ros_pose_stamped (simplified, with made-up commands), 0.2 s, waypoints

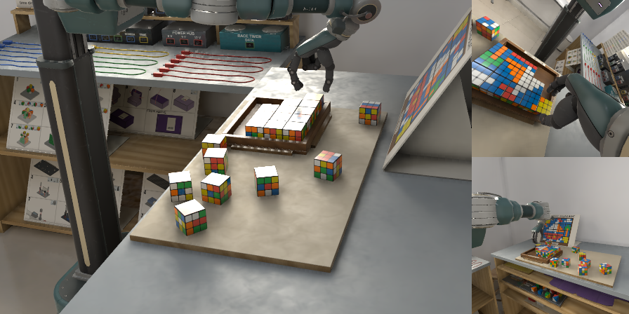R 555 32 94, 0 -1 -100, -100 6 0, 50, tips 15 14 124, 24 80 125, 6 79 126, -10 40 66, -22 39 60. Base. Camera 942 -1361 657, -35 82 -46, 93 36 -6
pose: {position: {x: 0.5546, y: 0.0317, z: 0.0939}, orientation: {x: 0.687, y: -0.726, z: 0.003, w: 0.003}}
gripper: {position: 0.0504}
thumb: {thumb_x: 0.0150, thumb_y: 0.0141, thumb_z: 0.1242}
index: {index_x: 0.0239, index_y: 0.0797, index_z: 0.1253}
middle: {middle_x: 0.0065, middle_y: 0.0793, middle_z: 0.1255}
ring: {ring_x: -0.0100, ring_y: 0.0401, ring_z: 0.0661}
little: {little_x: -0.0217, little_y: 0.0391, little_z: 0.0596}
base: {forward: 0.0000, left: 0.0000, turn_left: 0.000}

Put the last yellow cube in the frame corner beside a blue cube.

pose: {position: {x: 0.5525, y: 0.0094, z: 0.0939}, orientation: {x: 0.586, y: -0.810, z: 0.005, w: 0.006}}
gripper: {position: 0.0511}
thumb: {thumb_x: 0.0151, thumb_y: 0.0137, thumb_z: 0.1243}
index: {index_x: 0.0239, index_y: 0.0802, index_z: 0.1253}
middle: {middle_x: 0.0065, middle_y: 0.0796, middle_z: 0.1255}
ring: {ring_x: -0.0099, ring_y: 0.0404, ring_z: 0.0657}
little: {little_x: -0.0213, little_y: 0.0392, little_z: 0.0588}
base: {forward: 0.0001, left: -0.0005, turn_left: 0.000}
